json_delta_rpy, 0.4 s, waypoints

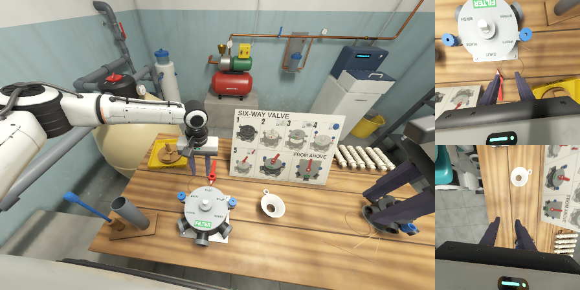R 319 -299 278, 0 0 -100, 98 -19 0, 42. L 455 126 103, -4 1 -100, -12 99 1, 41. Base. Head 9 46. Camera 149 13 586, 69 11 -72, 16 -99 0

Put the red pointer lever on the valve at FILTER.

{"right": {"position": {"x": 0.2, "y": -0.1, "z": -0.1}, "rotation": {"roll": 0.1, "pitch": 0.1, "yaw": 0.0}}, "left": {"position": {"x": 65.6, "y": -29.4, "z": -36.8}, "rotation": {"roll": -0.5, "pitch": 0.5, "yaw": -3.8}}, "base": {"forward": -0.1, "left": 0.2, "turn_left": 0.0}}
